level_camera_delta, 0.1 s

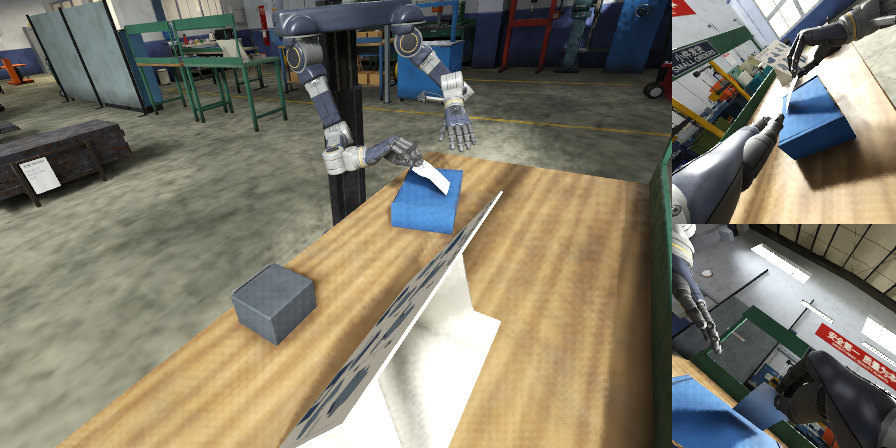R 193 368 884, 82 45 -36, 45 -89 -10, 0, tips 16 41 124, 21 53 125, 4 52 126, -12 48 121, -28 49 109. L 339 417 1070, -2 98 -21, 11 21 97, 29, tips 55 -104 74, 26 -143 96, 4 -153 102, -18 -145 97, -39 -121 88. Base. Camera 521, -4 53 85, 100 8 0

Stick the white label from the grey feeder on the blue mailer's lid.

R500522499500498501500t501510496i499495498m501496498r500500500l500500500 L482502489500507500500t501500500i500500500m500500500r500500500l499498497
